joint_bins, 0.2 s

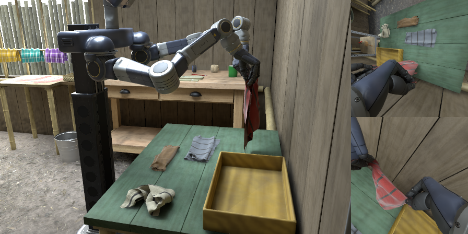R joints 15 89 -56 64 55 -86 31, 648 -63 339, -1 5 -100, 98 18 0, 0, tips 14 44 124, 22 50 126, 5 51 126, -13 47 122, -28 49 109. L joints 20 102 -77 47 101 -92 -106, 642 137 329, 55 16 -82, 50 72 48, 0, tips 16 -37 125, 21 -50 125, 3 -51 126, -12 -47 121, -28 -49 109. Torso joints 571. Base. Camera 684 -1299 580, -26 92 -30, 96 26 -2

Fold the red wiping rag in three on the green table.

127 129 129 128 129 127 126 0 128 128 128 128 128 128 128 128 128 128 128 128 128 128 128 130 122 127 142 125 134 138 0 128 128 128 128 128 128 128 128 128 128 128 128 128 128 128 128 128 128 128
